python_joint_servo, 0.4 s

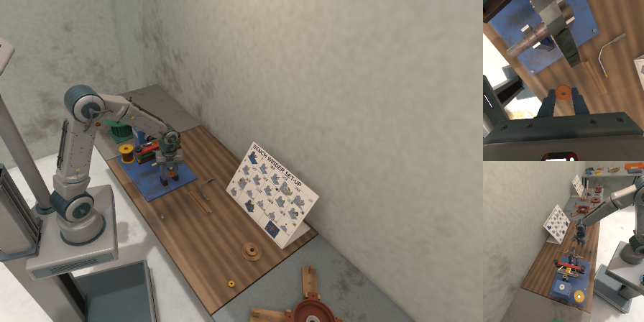R joints -33 16 -11 121 5 43 -64, 435 158 1008, 0 0 -100, 99 -13 0, 31. Torso joints 557. Base. Camera 325 -854 2033, 30 67 -68, 94 -33 9
arm.servo_j([-0.570, 0.285, -0.197, 2.115, 0.080, 0.749, -1.119])
arm.gripper.move(0.031)
torso.move(0.557)
base.move(0.000, 0.000, 0.000)

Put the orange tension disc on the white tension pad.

arm.servo_j([-0.799, 0.200, -0.180, 1.997, 0.041, 0.955, -0.499])
arm.gripper.move(0.000)
